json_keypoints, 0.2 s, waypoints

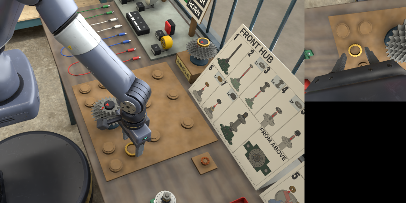R 397 -324 42, 0 0 -100, -20 98 0, 59. Base. Camera 213 -766 828, 30 56 -77, 92 -40 7
{"arm": {"points": [396.6, -324.7, 161.9, 404.7, -363.1, 41.8, 388.7, -285.7, 42.0]}, "base": [0.0, 0.0, 0.000]}

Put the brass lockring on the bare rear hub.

{"arm": {"points": [396.1, -324.4, 148.3, 404.1, -362.7, 28.2, 388.1, -285.4, 28.4]}}
